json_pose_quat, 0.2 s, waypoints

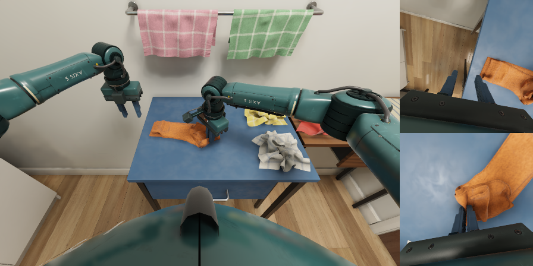R 506 -40 196, 1 1 -100, 82 58 2, 5. L 569 249 261, 0 -1 -100, 0 -100 1, 40. Base. Head 0 48. Camera 108 0 666, 67 0 -74, 0 -100 0
{"right": {"position": [0.506, -0.040, 0.196], "rotation": [0.002, 0.460, 0.888, 0.009], "gripper": 0.005}, "left": {"position": [0.569, 0.249, 0.261], "rotation": [0.005, 1.000, 0.000, 0.000], "gripper": 0.040}, "base": [0.000, 0.000, 0.000], "head": [-0.002, 0.838]}

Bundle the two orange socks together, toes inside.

{"right": {"position": [0.506, -0.039, 0.200], "rotation": [0.000, 0.460, 0.888, 0.003], "gripper": 0.000}, "left": {"position": [0.570, 0.251, 0.261]}, "head": [-0.002, 0.837]}
